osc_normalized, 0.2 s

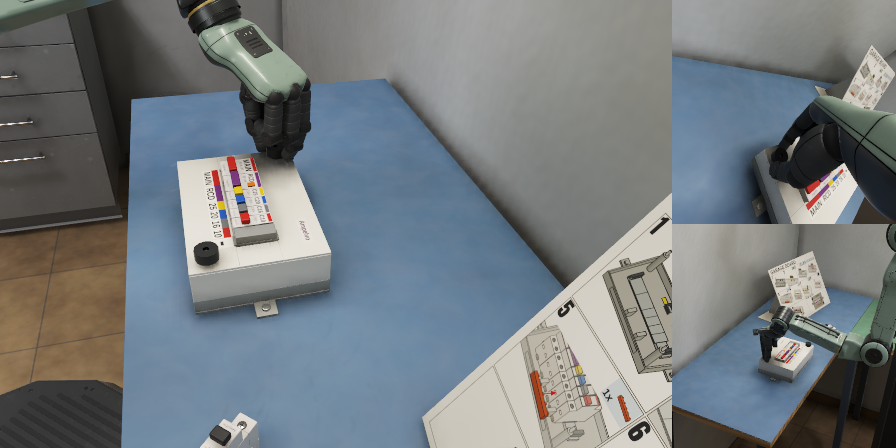R 349 -370 81, 0 0 -100, -12 -99 0, 12, tips 20 33 149, 21 75 150, 8 53 85, -14 50 75. Base. Camera -196 -732 451, 71 35 -61, 46 -89 3

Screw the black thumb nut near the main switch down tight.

[0.000, 0.000, 0.000, 0.000, 0.000, 0.000, 0.72, -0.034, -0.005, -0.001, 0.028, 0.007, -0.001, 0.000, 0.000, 0.000, 0.000, 0.000, 0.000, 0.000, 0.000, 0.000]
